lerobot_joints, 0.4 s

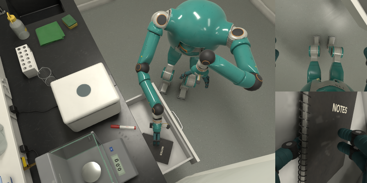R joints 83 24 -40 61 29 -55 32, 752 -39 38, 62 20 -76, 74 17 65, 48, tips 0 -33 145, 12 33 147, -12 33 146. L joints 122 49 -48 107 -74 115 0, 434 63 366, -1 -1 -100, 0 -100 1, 126, tips 0 75 145, 12 -74 147, -12 -74 147. Torso joints 314. Camera 1061 -69 1398, -41 -13 -90, -32 95 1
{"right_j1.pos": 83.2, "right_j2.pos": 24.5, "right_j3.pos": -39.9, "right_j4.pos": 60.9, "right_j5.pos": 29.0, "right_j6.pos": -54.7, "right_j7.pos": 32.1, "right_grip.pos": 38, "right_thumb_x.pos": 0.0, "right_thumb_y.pos": -32.8, "right_thumb_z.pos": 145.3, "right_index_x.pos": 11.5, "right_index_y.pos": 32.7, "right_index_z.pos": 146.5, "right_middle_x.pos": -11.5, "right_middle_y.pos": 32.7, "right_middle_z.pos": 146.3, "left_j1.pos": 121.5, "left_j2.pos": 49.1, "left_j3.pos": -48.0, "left_j4.pos": 106.9, "left_j5.pos": -74.0, "left_j6.pos": 115.0, "left_j7.pos": 0.2, "left_grip.pos": 100, "left_thumb_x.pos": 0.0, "left_thumb_y.pos": 75.1, "left_thumb_z.pos": 145.4, "left_index_x.pos": 11.5, "left_index_y.pos": -74.1, "left_index_z.pos": 146.5, "left_middle_x.pos": -11.5, "left_middle_y.pos": -74.1, "left_middle_z.pos": 146.5, "t1.pos": 314.4}

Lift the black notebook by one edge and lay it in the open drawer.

{"right_j1.pos": 83.1, "right_j2.pos": 23.9, "right_j3.pos": -40.0, "right_j4.pos": 59.3, "right_j5.pos": 28.8, "right_j6.pos": -53.5, "right_j7.pos": 31.7, "right_grip.pos": 39, "right_thumb_x.pos": 0.0, "right_thumb_y.pos": -33.9, "right_thumb_z.pos": 145.6, "right_index_x.pos": 11.5, "right_index_y.pos": 32.9, "right_index_z.pos": 146.3, "right_middle_x.pos": -11.5, "right_middle_y.pos": 32.6, "right_middle_z.pos": 146.2, "left_j1.pos": 121.5, "left_j2.pos": 49.1, "left_j3.pos": -48.0, "left_j4.pos": 106.8, "left_j5.pos": -74.1, "left_j6.pos": 115.0, "left_j7.pos": 0.1, "left_grip.pos": 100, "left_thumb_x.pos": 0.0, "left_thumb_y.pos": 75.1, "left_thumb_z.pos": 145.4, "left_index_x.pos": 11.5, "left_index_y.pos": -74.1, "left_index_z.pos": 146.5, "left_middle_x.pos": -11.5, "left_middle_y.pos": -74.1, "left_middle_z.pos": 146.5, "t1.pos": 314.4}
